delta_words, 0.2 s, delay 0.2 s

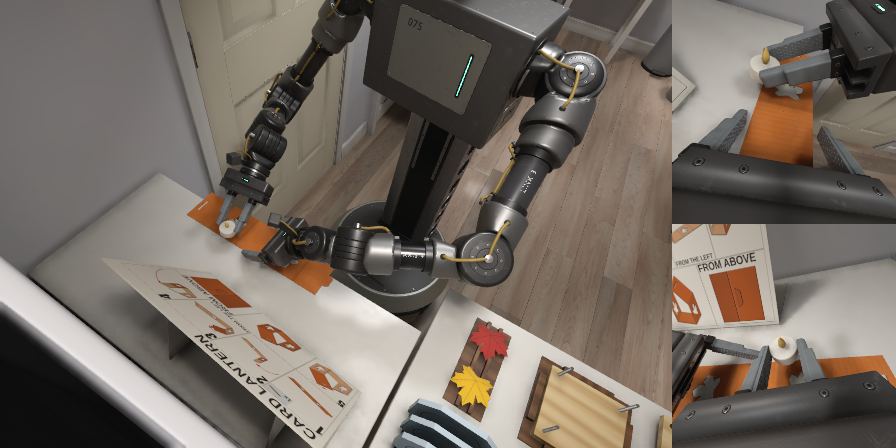R -192 737 516, -36 47 -81, -91 0 41, 36. L -120 776 507, -69 57 44, 53 0 85, 98. Base. Camera 1592, 6 81 58, 100 -7 0

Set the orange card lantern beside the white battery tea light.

R right 59 down 5 away 10 ccw 5 close 4 L right 40 up 44 near 26 tipaway 1 tipleft 1 close 11 B500500500
